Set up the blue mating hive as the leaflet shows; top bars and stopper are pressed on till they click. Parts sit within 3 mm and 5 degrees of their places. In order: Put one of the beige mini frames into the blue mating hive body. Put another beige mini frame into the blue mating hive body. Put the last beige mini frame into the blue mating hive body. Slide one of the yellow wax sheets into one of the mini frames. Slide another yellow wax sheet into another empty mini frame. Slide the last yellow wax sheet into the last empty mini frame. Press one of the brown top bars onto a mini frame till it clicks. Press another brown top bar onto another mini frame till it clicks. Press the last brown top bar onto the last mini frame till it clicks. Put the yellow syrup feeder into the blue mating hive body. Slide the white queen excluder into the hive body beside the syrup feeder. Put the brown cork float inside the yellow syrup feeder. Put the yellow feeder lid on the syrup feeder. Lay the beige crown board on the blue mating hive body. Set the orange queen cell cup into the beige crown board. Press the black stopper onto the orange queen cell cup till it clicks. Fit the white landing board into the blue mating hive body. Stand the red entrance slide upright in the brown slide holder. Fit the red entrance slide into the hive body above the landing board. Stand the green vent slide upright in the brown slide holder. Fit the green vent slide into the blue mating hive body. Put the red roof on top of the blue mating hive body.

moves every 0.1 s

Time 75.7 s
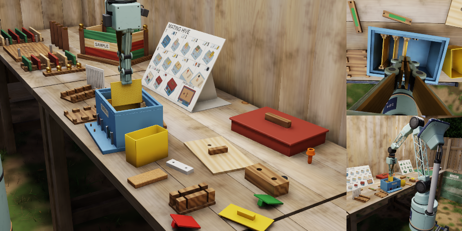C522 R459612611500600501539500408002e377451571

R500506500
R500505500
R500503500
hold
hold
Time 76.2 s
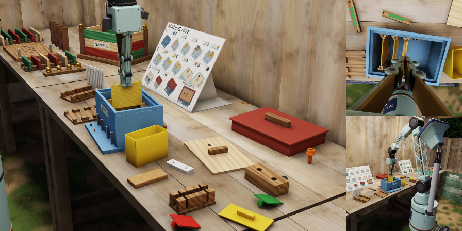C522 R459614611501600501539500408002e378451572

R500510500
R500521500
R501529500
R500529500
R500529500
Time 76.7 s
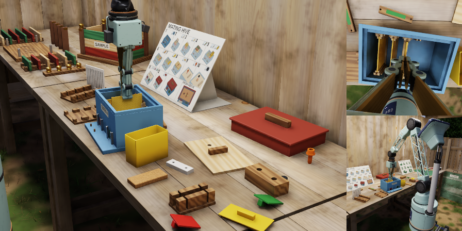C522 R459626611500600501539501408002e386454575

R500525500
R500517500
R500508500500500500510
R499503500500500500504
R500501500
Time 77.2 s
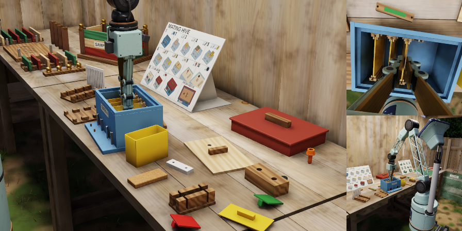C522 R459632611500600501539500408013e391456578

hold
hold
hold
R500484500
R500468503500500500528
R500460516500498500500
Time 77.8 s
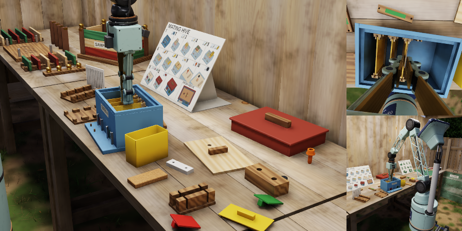C522 R459628611500600501539500408010e387454576

R502468533500496500500
R503481548499494500500
R503492555500492501500
R504499559500492501500
R503500557501492501500
